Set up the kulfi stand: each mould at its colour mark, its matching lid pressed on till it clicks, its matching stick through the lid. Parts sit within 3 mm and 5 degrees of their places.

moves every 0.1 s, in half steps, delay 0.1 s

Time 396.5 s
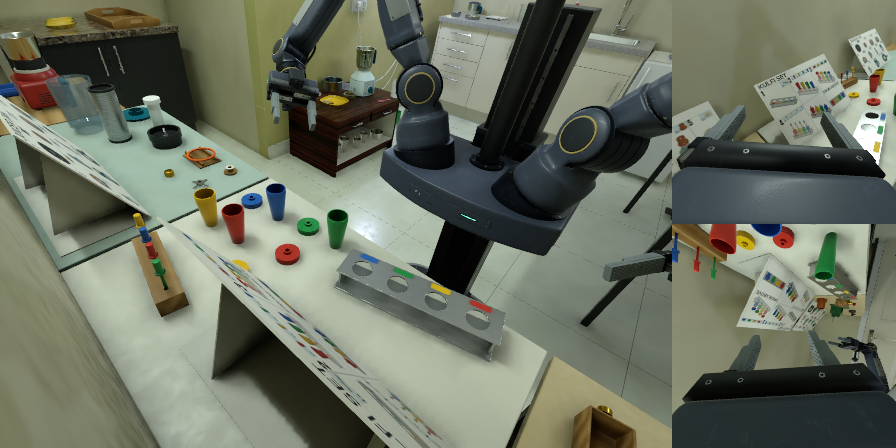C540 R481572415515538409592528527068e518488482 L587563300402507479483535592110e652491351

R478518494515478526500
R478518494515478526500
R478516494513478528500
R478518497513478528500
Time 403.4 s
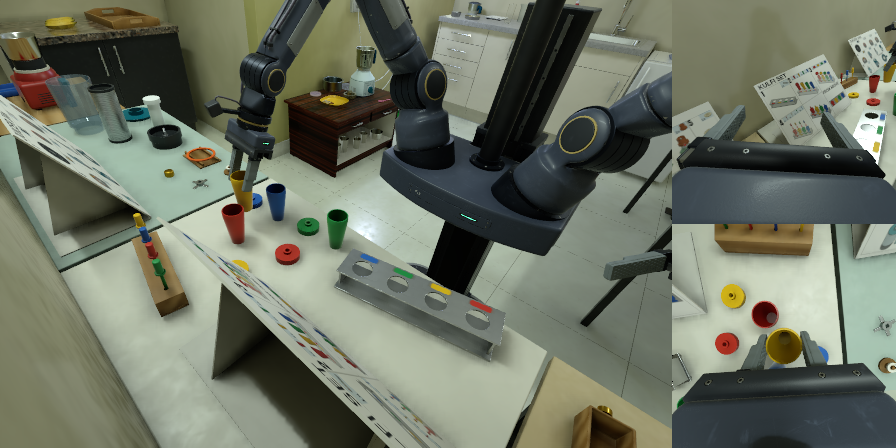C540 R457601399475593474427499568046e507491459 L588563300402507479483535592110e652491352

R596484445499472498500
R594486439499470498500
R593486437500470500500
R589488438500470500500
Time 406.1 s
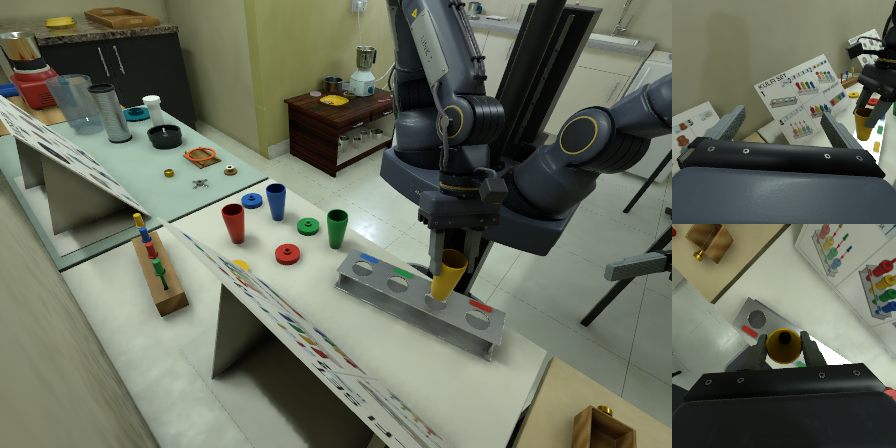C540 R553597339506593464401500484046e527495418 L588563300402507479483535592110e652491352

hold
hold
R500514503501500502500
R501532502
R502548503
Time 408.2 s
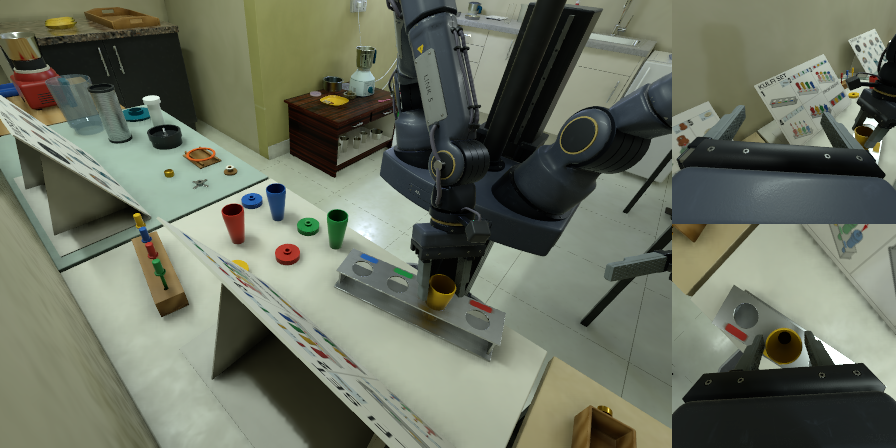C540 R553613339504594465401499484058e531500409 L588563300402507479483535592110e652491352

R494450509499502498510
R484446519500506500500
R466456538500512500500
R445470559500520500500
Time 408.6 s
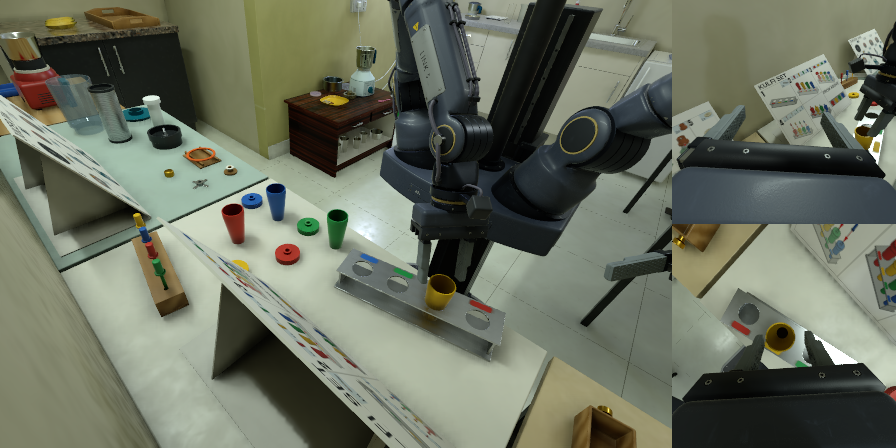C540 R551604342503594465401499487065e529496415 L588563300402507479483535592110e652491352

R430484573503526500500
R423492581504532499500
R424500582503532498500e483480558
R423504583502532499500e484484555
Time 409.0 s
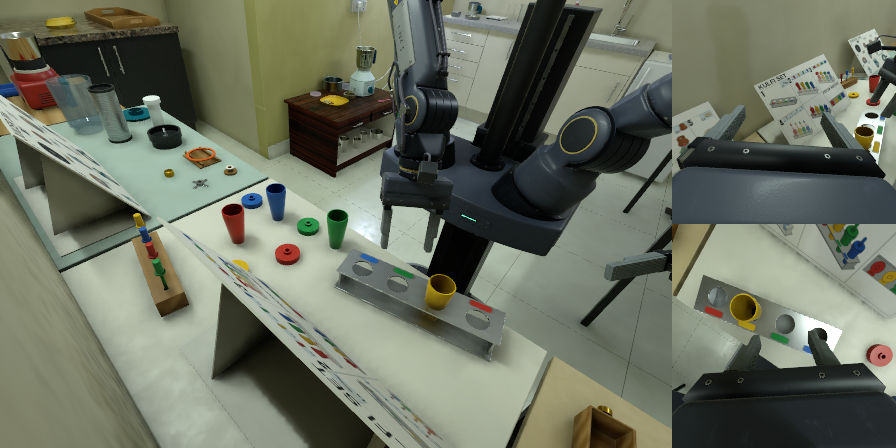C540 R536601357497594466400499508068e527489428 L588563300402507479483535592110e652491352

R423506583503532500500
R424506582504530499500
R425506579504526499500
R429508576502520499500
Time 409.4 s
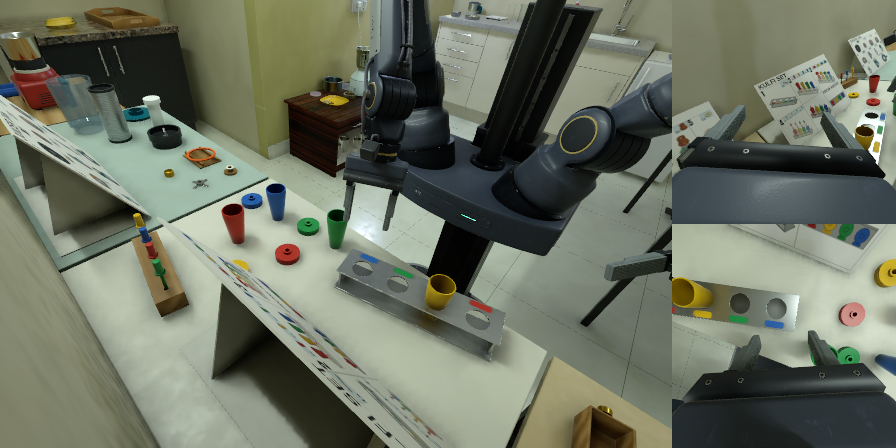C540 R519602374490595470405500530068e523486440 L588563300402507479483535592110e652491352

R439508566500516500500
R458506547500510500500
R476502528
R490500513
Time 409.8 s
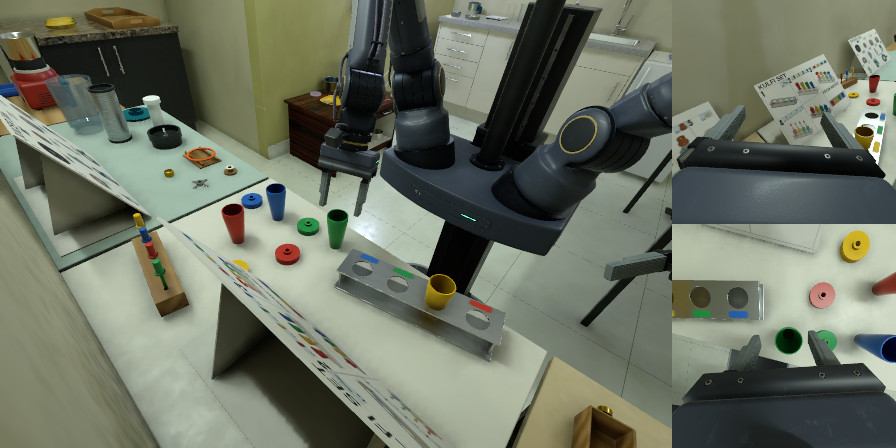C540 R507604386488595471408500539068e520485449 L588563300402507479483535592110e652491352

hold
hold
hold
hold
hold
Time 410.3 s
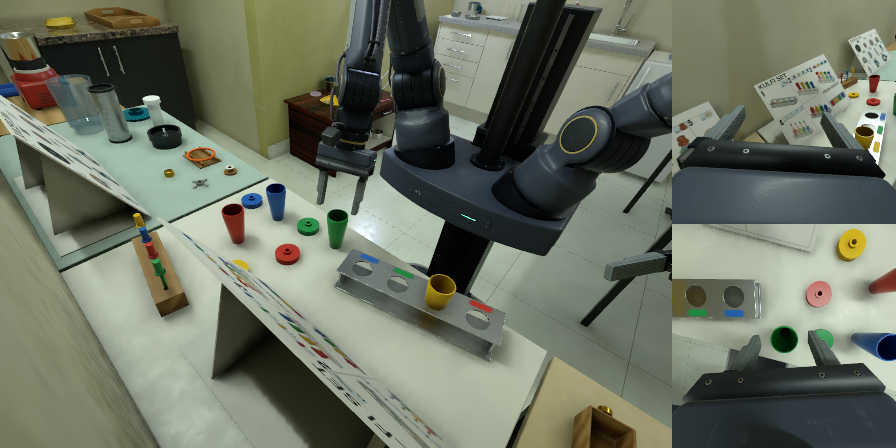C540 R506604386488595471408500539068e520485450 L588563300402507479483535592110e652491352

R501500502
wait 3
R501514502
R501528502501500502500
R501540502
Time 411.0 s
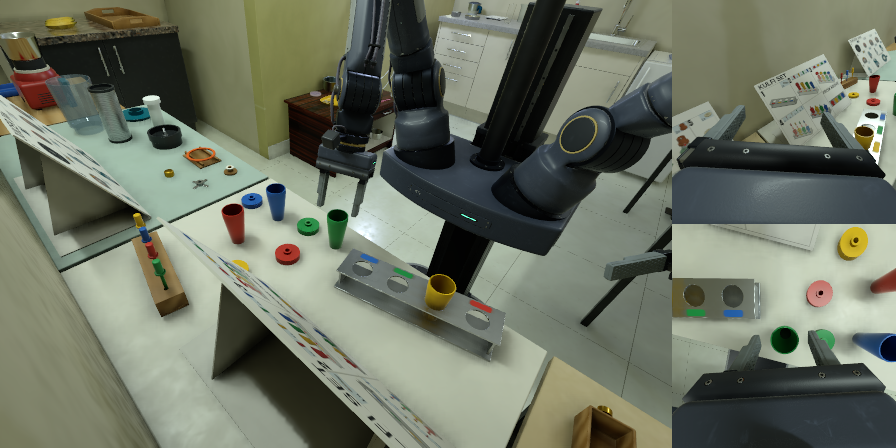C540 R507607386488595472408500539068e520486446 L588563300402507479483535592110e652491352

R501542502500500500487
R501534502
R500524503
R500512503
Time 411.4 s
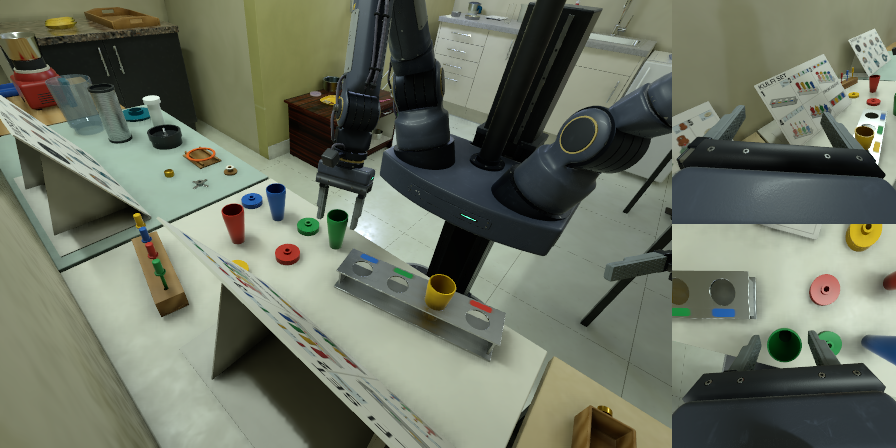C540 R507615386488595472408500539061e521488436 L588563300402507479483535592110e652491352

hold
hold
R502498503500500500460
R501500502500500500460
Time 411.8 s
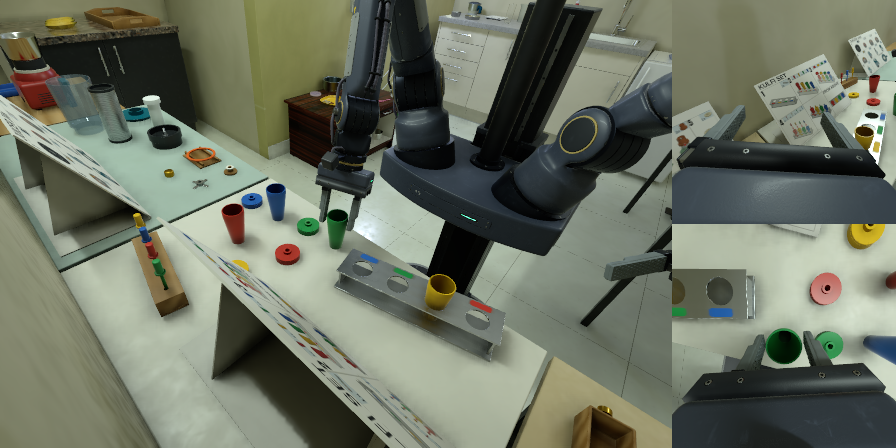C540 R506615386488595472408500539048e521488435 L588563300402507479483535592110e652491352

R500500503500500500490
R500500503500500500490
R500500503500500500490
hold
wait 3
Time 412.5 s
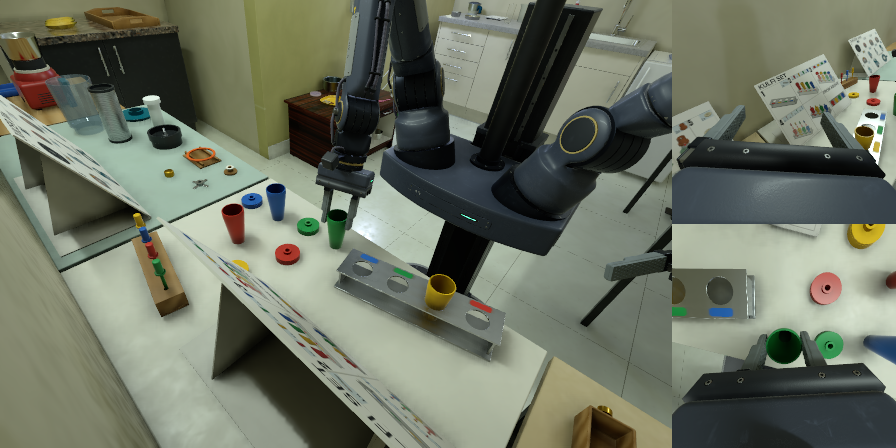C540 R507615386488595472408500540046e521488435 L588563300402507479483535592110e652491352

R501480502
R502460499
R512448489500496500500
R522442473500488500500
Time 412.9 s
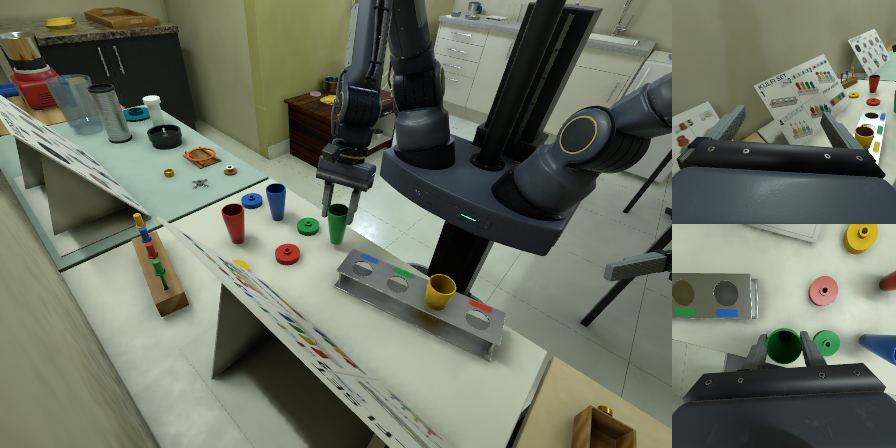C540 R508608385488595472408500539046e520486443 L588563300402507479483535592110e652491352

R538444451500478500500
R550454437499472498500
R557468429499468498500
R560478427499466498500
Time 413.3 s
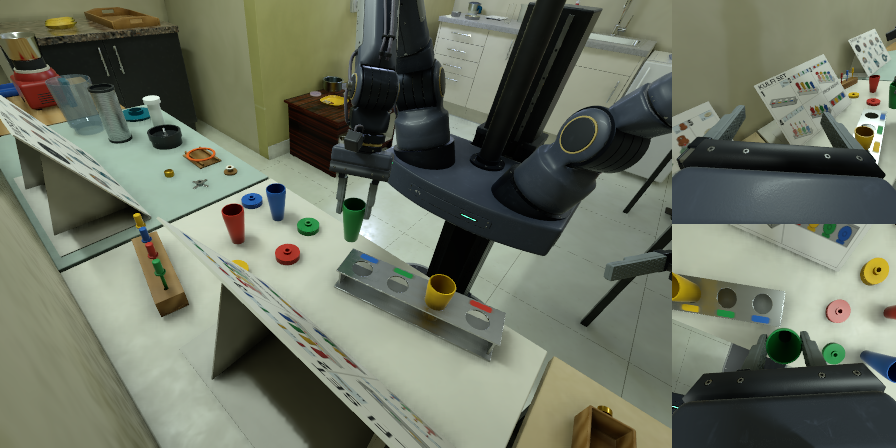C540 R517599373494595470402500520046e520486445 L588563300402507479483535592110e652491352

R562488423500466500500
R561494424498468501500
R559498425497472500500
R552500436499480498500
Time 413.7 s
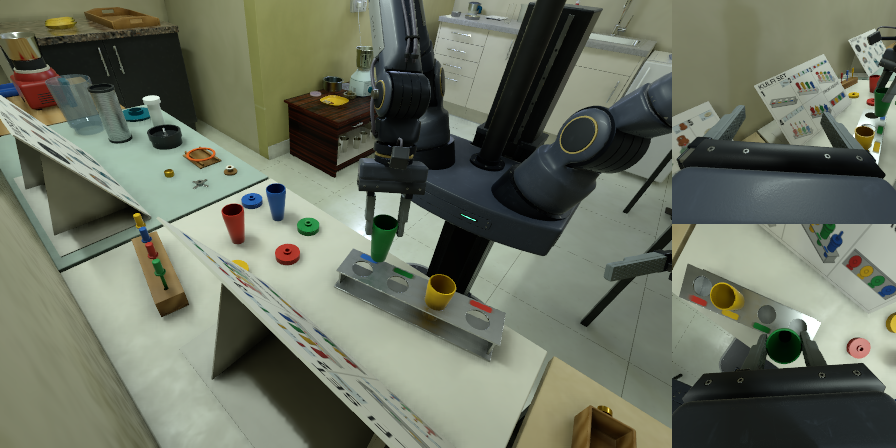C540 R531597356501595470400500497046e519490433 L588563300402507479483535592110e652491352

R540500450499486498500
R524500469
R512500489498498501500
R503498498
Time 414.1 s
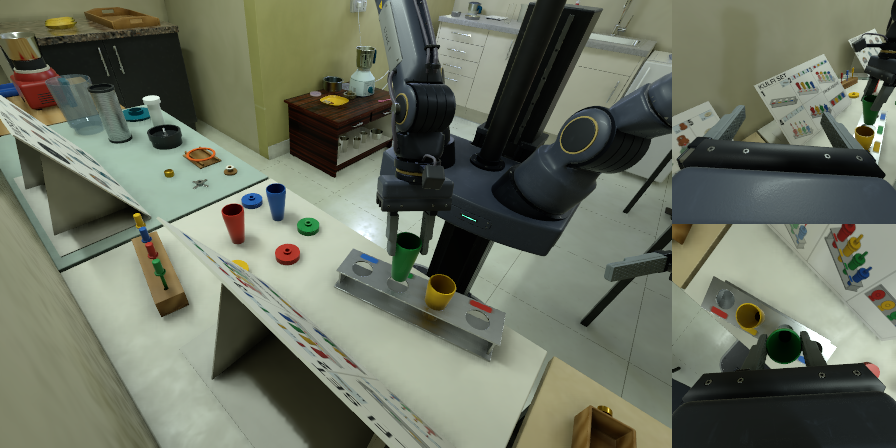C540 R537597348503595469400500490046e520493426 L588563300402507479483535592110e652491352

hold
hold
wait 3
R499500506
hold
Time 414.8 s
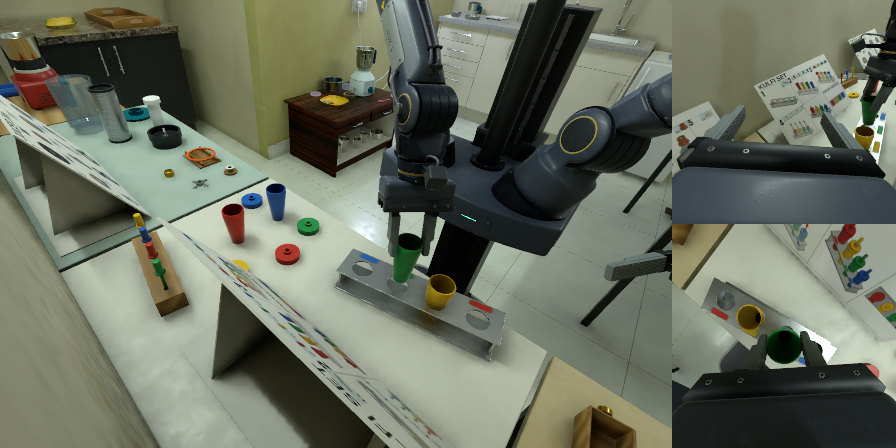C540 R537598348503595469400500490046e520493426 L588563300402507479483535592110e652491352

hold
hold
R498514501
R498530501
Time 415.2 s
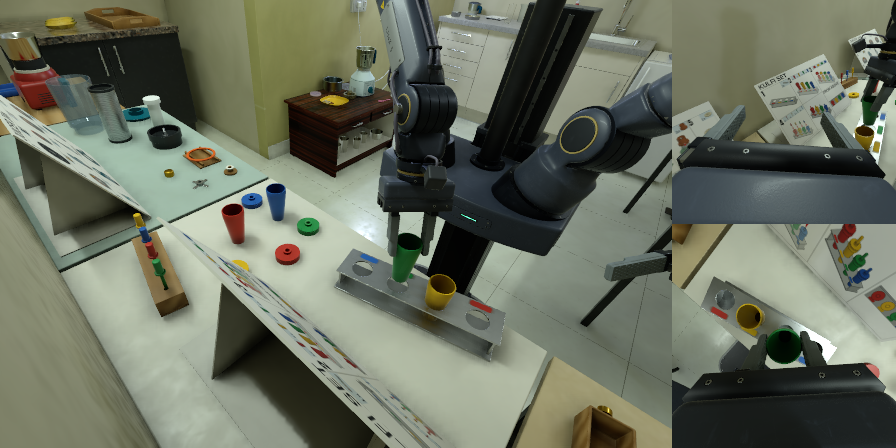C540 R537599348503595469400500490046e520493425 L588563300402507479483535592110e652491352

R501544502
R502550503
R501544504
R500534503
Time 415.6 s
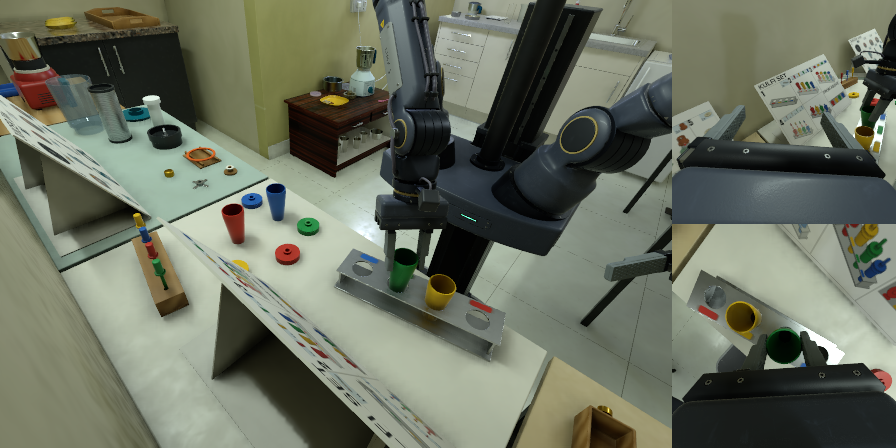C540 R537609348503595469400500490046e521497419 L588563300402507479483535592110e652491352

R500526503
R500520503
R500510503
hold
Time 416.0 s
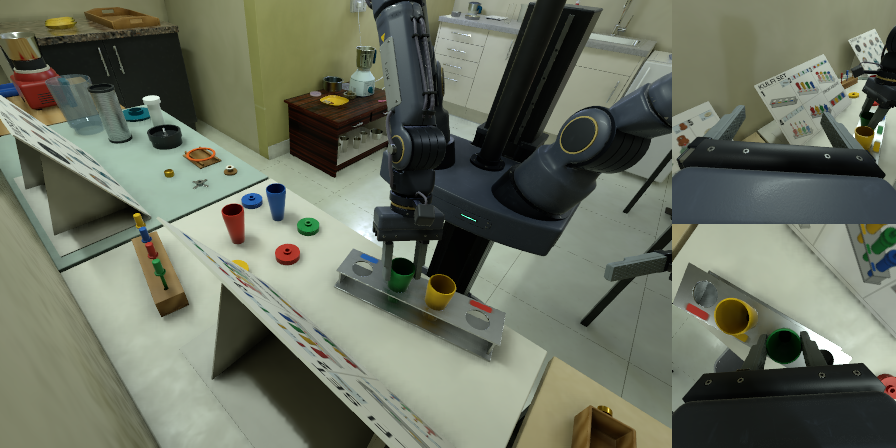C540 R537613348503595469400500490046e522498416 L588563300402507479483535592110e652491352

hold
R500500503500500500512
hold
hold
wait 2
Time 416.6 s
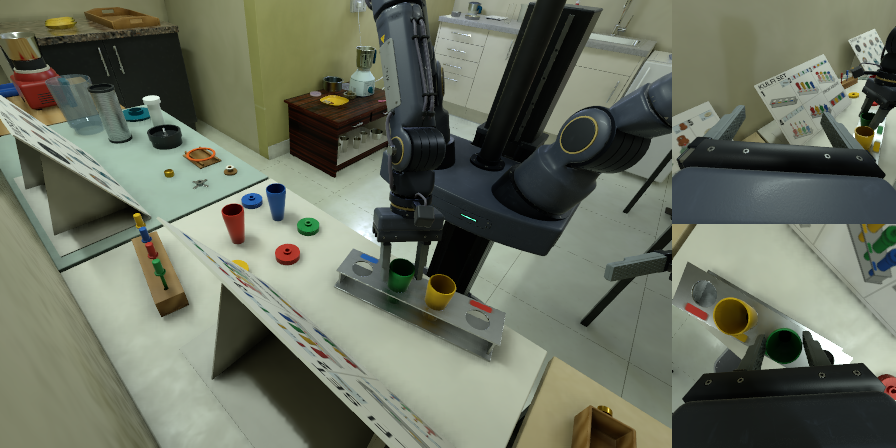C540 R537613348503595469400500490058e521498416 L588563300402507479483535592110e652491352

hold
R500494503
R500478503
R498460504500500500510
R490450513500506500500e486482541
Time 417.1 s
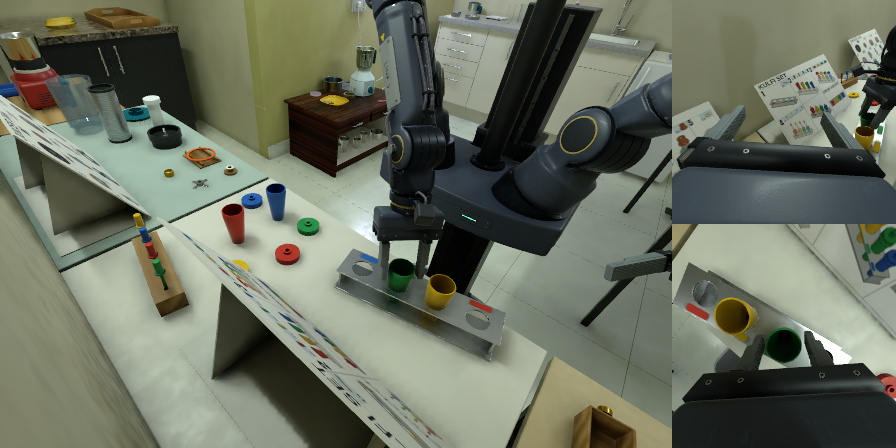C540 R537612348503595469400500490058e521498417 L588563300402507479483535592110e652491352

R475452526500512500500e485480549
R452464546499520498500e491474557
R434480562499528498500e495474559
R427490570500532500500
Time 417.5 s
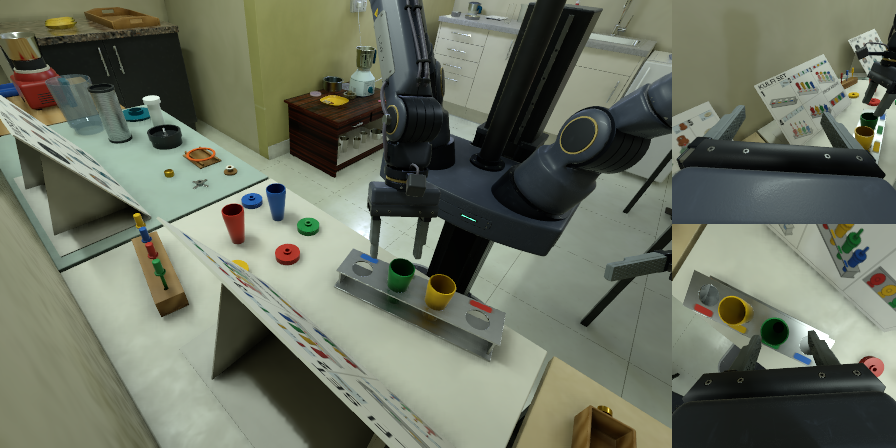C540 R529602355500595469400500501068e519491431 L588563300402507479483535592110e652491352

R427494570500534500500
R429496566500536500500
R433498563500536500500
R433500563501536502500
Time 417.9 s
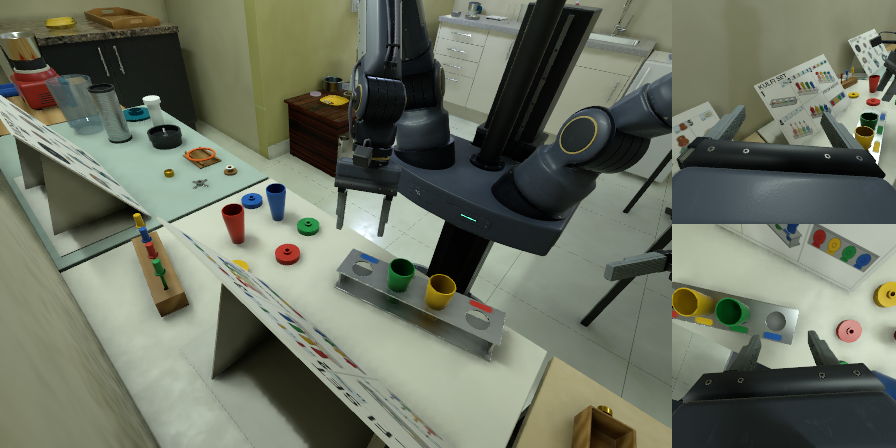C540 R514601369492595470404500527068e519488441 L588563300402507479483535592110e652491352

R435502564501536502500
R434502565500536500500
R433502563500534500500
R431502567500536500500
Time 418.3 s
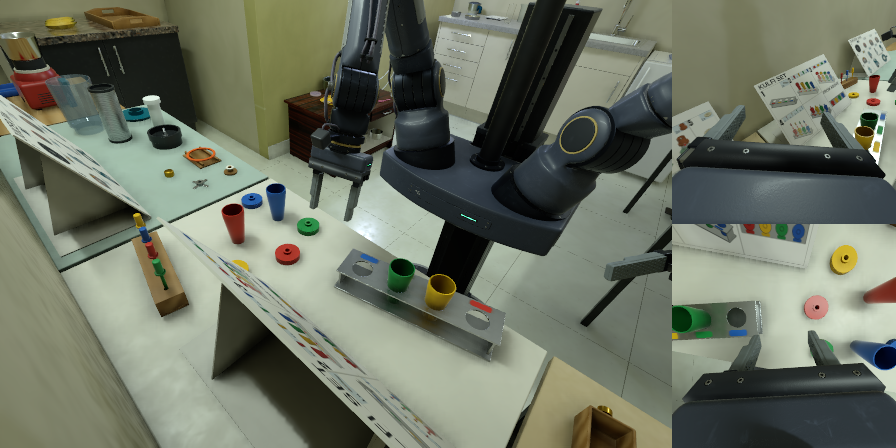C540 R499602382484595473414500552068e519486448 L588563300402507479483535592110e652491352

R431502567500536500500
R424502572500534500500
R423504573501532502500
R425506574501528502500
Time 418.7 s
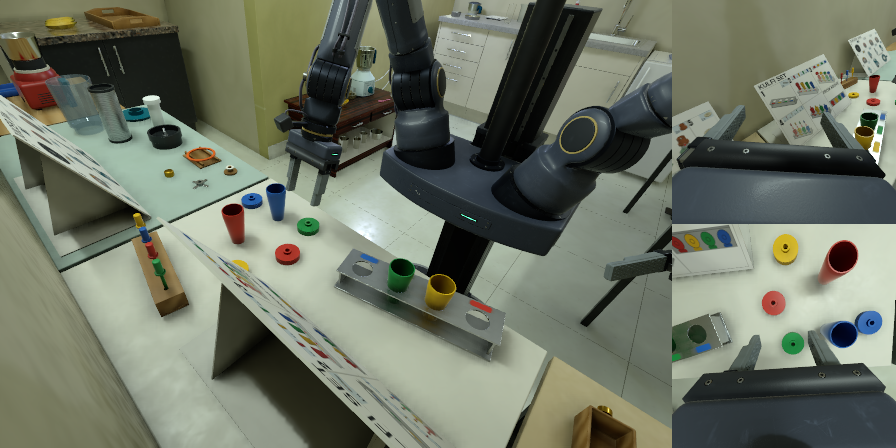C540 R483602397478595478430501572068e518486454 L588563300402507479483535592110e652491352

R431506567500524500500
R449504551500514500500
R466504535501506502500
R485502516501502502500
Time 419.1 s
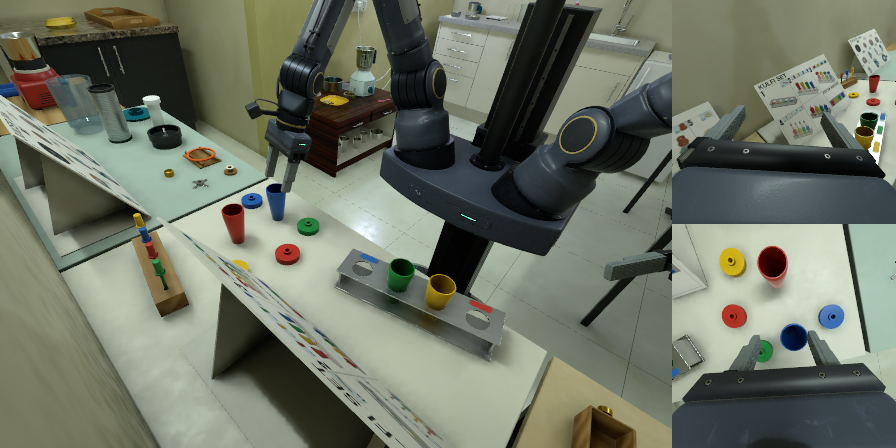C540 R470604409475595482441500581068e515487458 L588563300402507479483535592110e652491352

hold
hold
hold
hold
hold
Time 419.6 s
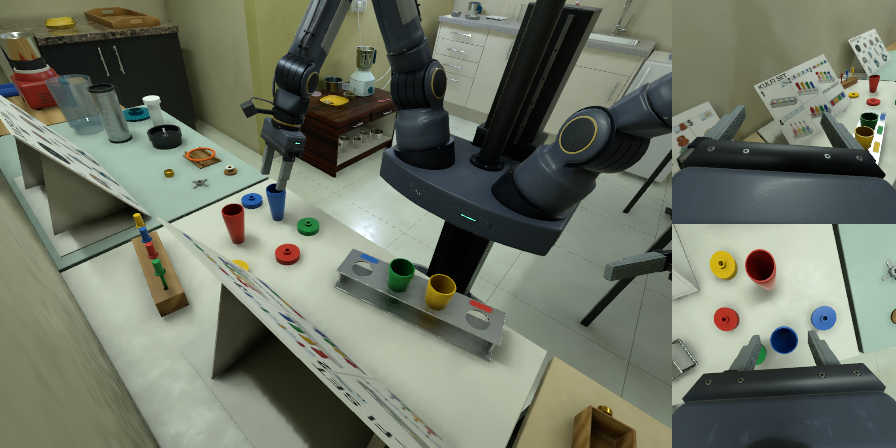C540 R468604410475595482442500581068e515487458 L588563300402507479483535592110e652491352

R503498500
hold
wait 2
R501514502
R501530502499500498500
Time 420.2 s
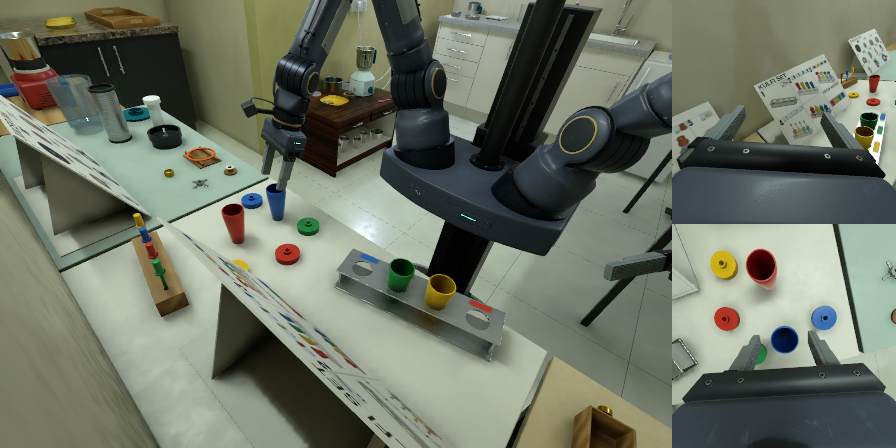C540 R469604410475595482442500581068e515487458 L588563300402507479483535592110e652491352

R501540502
R501540502500502500487
R501534502
R501526502
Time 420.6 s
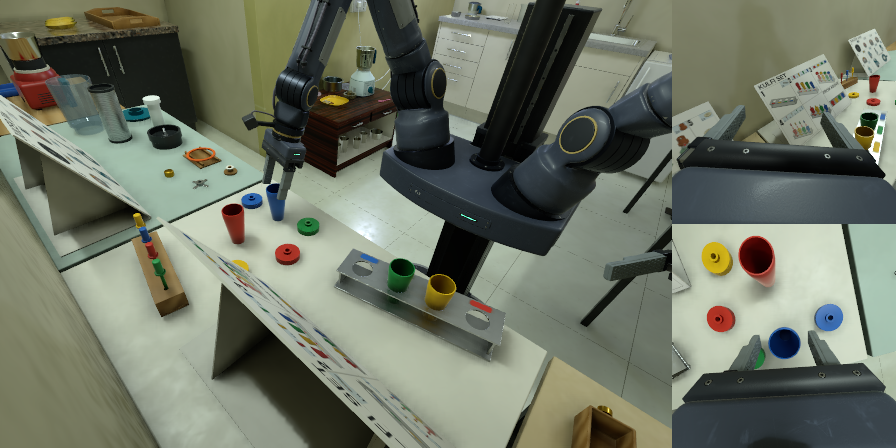C540 R469613410475595482442500582068e510490451 L588563300402507479483535592110e652491352

hold
R501504502
hold
R501498502500500500460
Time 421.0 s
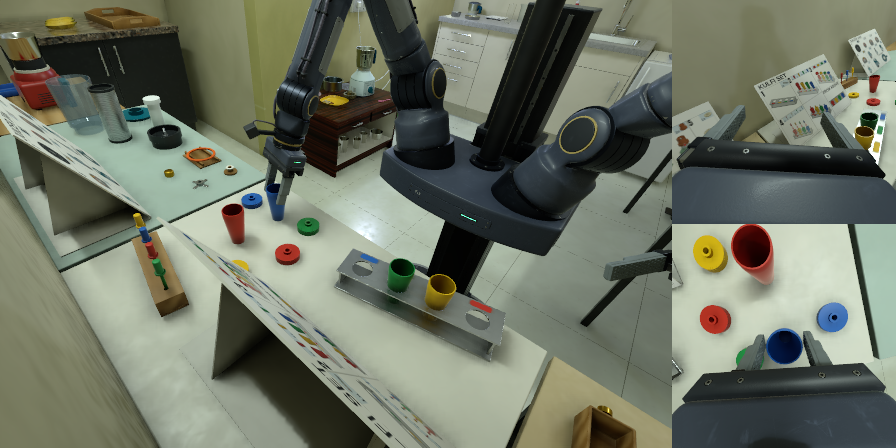C540 R469615410475595482442500582055e509491449 L588563300402507479483535592110e652491352

R500498503500500500460
R500498503500500500490
R501498502500500500490
R501498502500500500490
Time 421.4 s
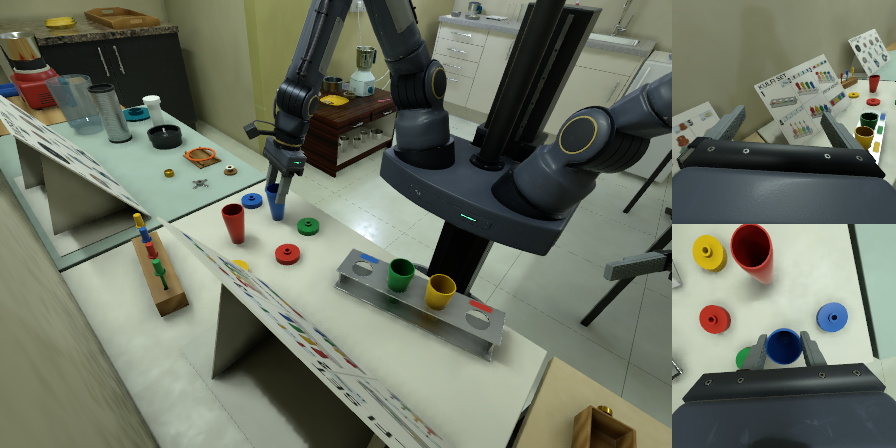C540 R469615410475595483442500582046e509491449 L588563300402507479483535592110e652491352

hold
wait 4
R503478500
R505456496500498500500
R520448480500488500500
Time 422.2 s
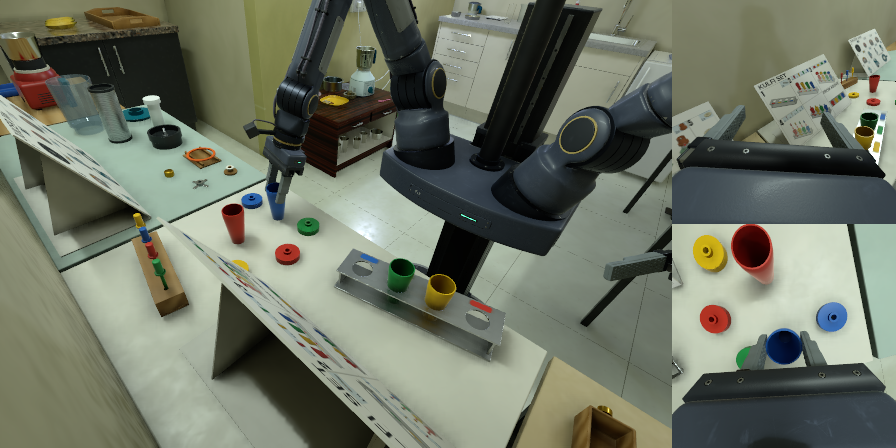C540 R469614410475595483442500582046e510490450 L587563300402507479483535592110e652491352

R537454462500478500500
R550464450500470500500
R557472442500464500500
R557480442500462500500
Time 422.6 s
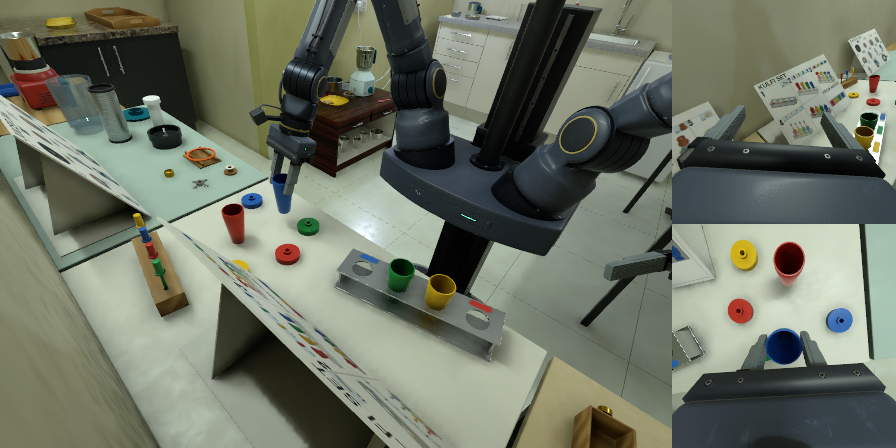C540 R477603401478595479429500571046e516486456 L588563300402507479483535592110e652491352

R555484443497462500500
R553488447497464500500
R551490449500464500500
R551490449500464500500
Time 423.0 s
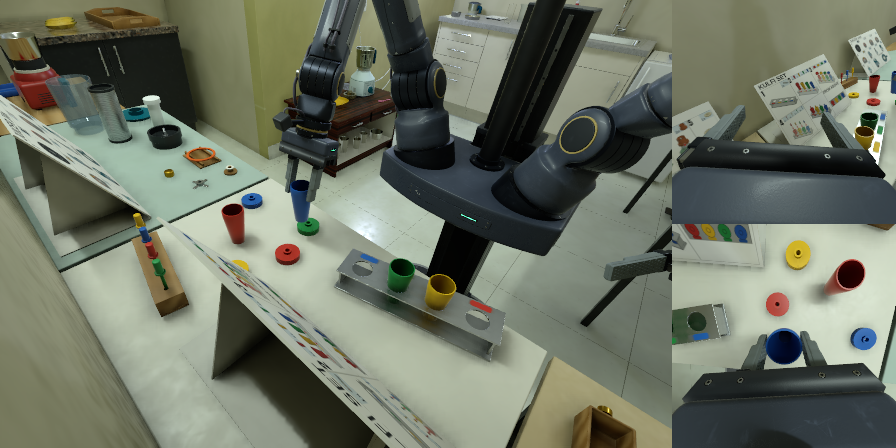C540 R489600389485595473412500548046e516487454 L588563300402507479483535592110e652491352

R553492447499464498500
R553492447499464498500
R555492446500462500500e483512478
R559494445498464501500
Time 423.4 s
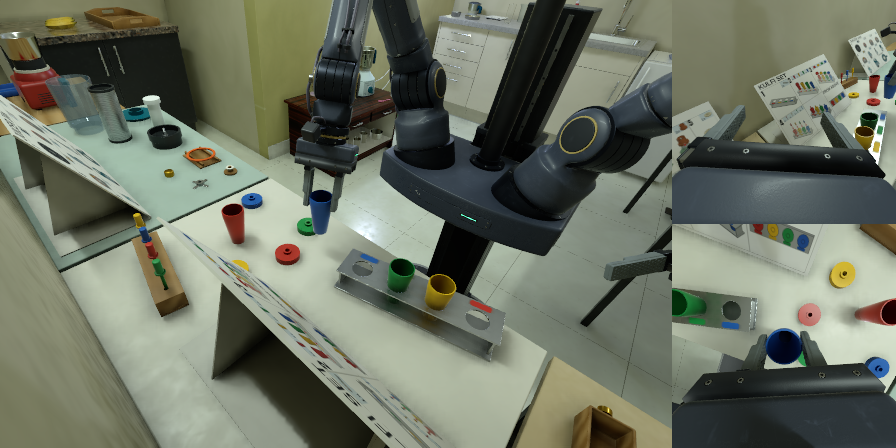C540 R501599377493595470402500522046e513488450 L588563300402507479483535592110e652491352

R559494443498464501500
R566494435499464498500
R565494436499470498500
R553496450500480500500
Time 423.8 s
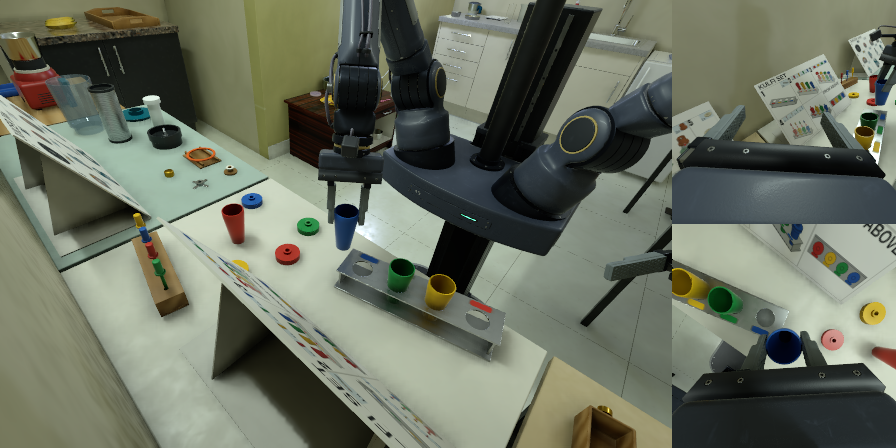C540 R514598364501595469400500496046e512492441 L588563300402507479483535592110e652491352

R536498468500490500500
R519498486
hold
hold
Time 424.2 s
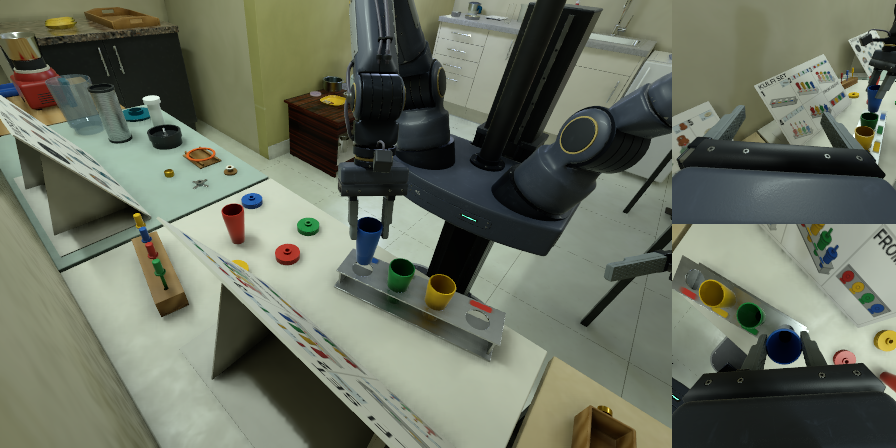C540 R521597358503595469401500489046e513492437 L588563300402507479483535592110e652491352

hold
hold
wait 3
R500516503
R498532501
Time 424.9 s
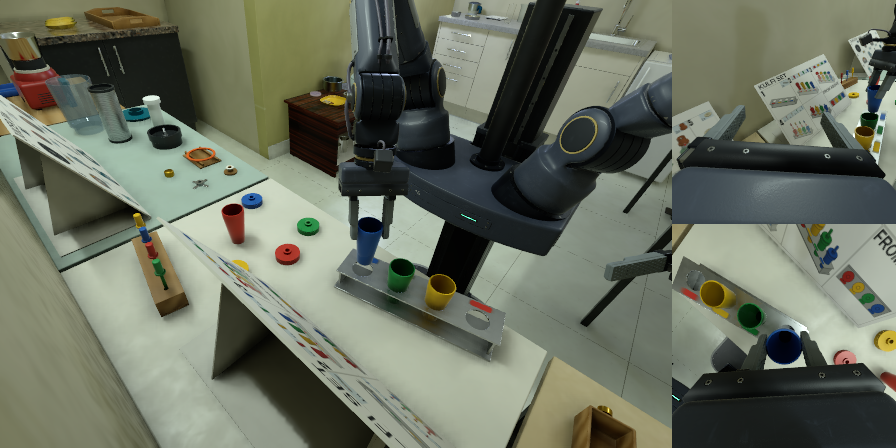C540 R521598358503595469401500489046e513492437 L588563300402507479483535592110e652491352

R498548501
R498552501
R500544503
R500534503498500501500
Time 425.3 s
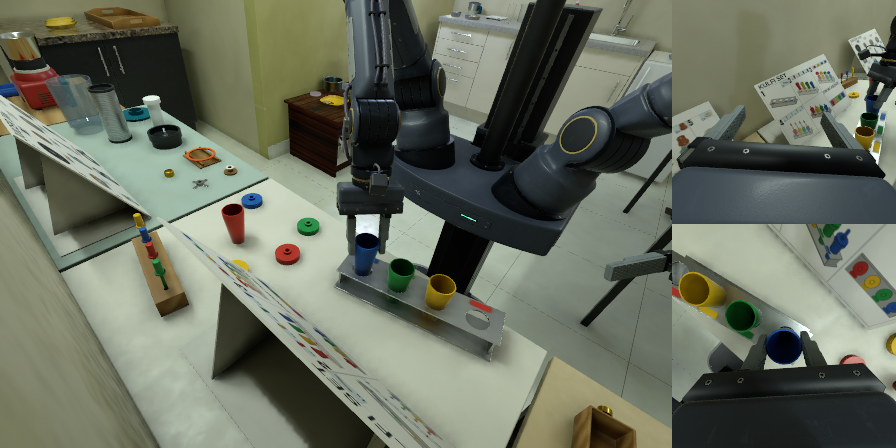C540 R520609357504595469401500489046e511496429 L588563300402507479483535592110e652491352

R500526503
R500520503
R500512503
hold
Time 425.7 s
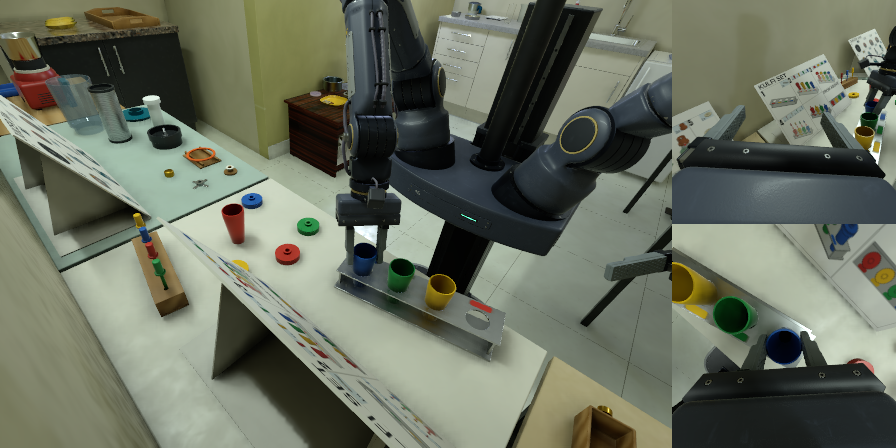C540 R520614357503595469401500489046e511498426 L588563300402507479483535592110e652491352

hold
R500498503
hold
hold
hold
R501498502500500500512
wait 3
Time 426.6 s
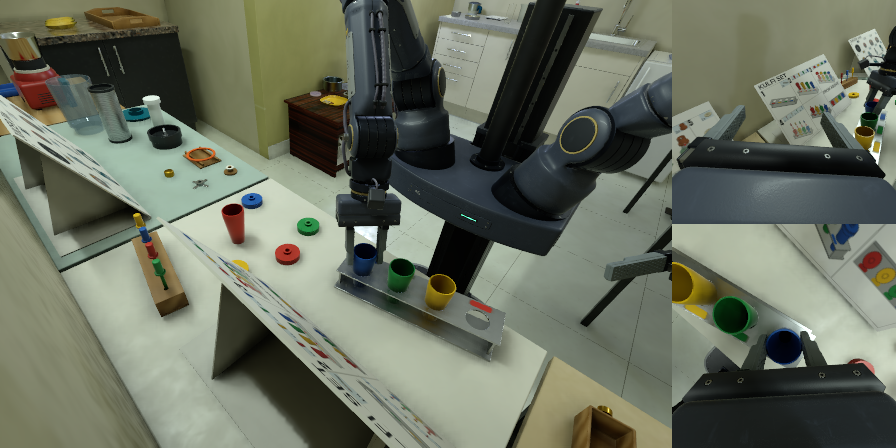C540 R520614357503595469401500489046e511498426 L588563300402507479483535592110e652491352

hold
hold
R500492503
R500476503
R495458504500502500510
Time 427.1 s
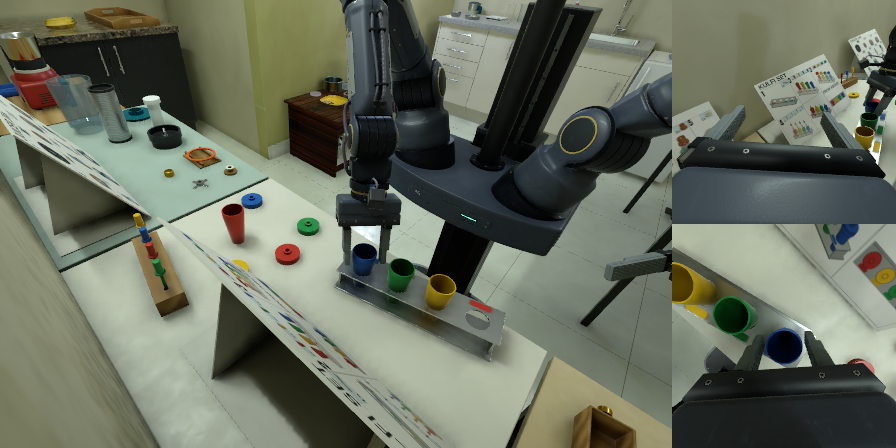C540 R520612357503595469401500489058e511497428 L588563300402507479483535592110e652491352

R483450510500506500500
R463454518500512500500
R437468530497522500500
R421480535497528500500
